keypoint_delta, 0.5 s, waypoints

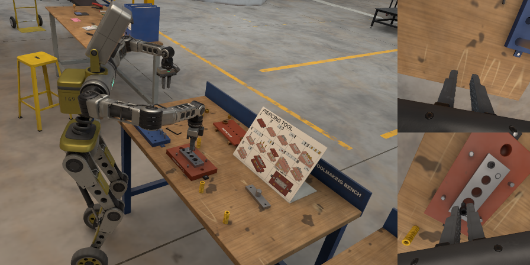R 63 913 1381, 0 100 0, 17 0 98, 11. L -110 840 1898, 1 100 0, -82 0 -57, 22. Base. Camera 1032, 5 51 86, 99 -10 0

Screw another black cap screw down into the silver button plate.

R526532473507501510494501489 L500500500 B500500500
